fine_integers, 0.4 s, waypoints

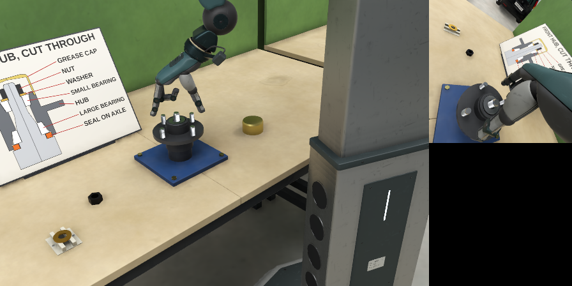R 158 377 141, 0 0 -100, 29 96 0, 70, tips 15 -12 123, 15 101 125, 6 44 74. Base. Camera -783 583 599, 83 -26 -50, -33 -94 -5
15801,37676,14115,4525,31074,-15,6971,1488,-1249,12290,1516,10081,12523,628,4364,7425,0,0,0

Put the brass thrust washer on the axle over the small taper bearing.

15752,37685,14114,4531,31058,-15,6986,1499,-1186,12276,1505,10526,12325,627,4362,7412,-513,-21,842
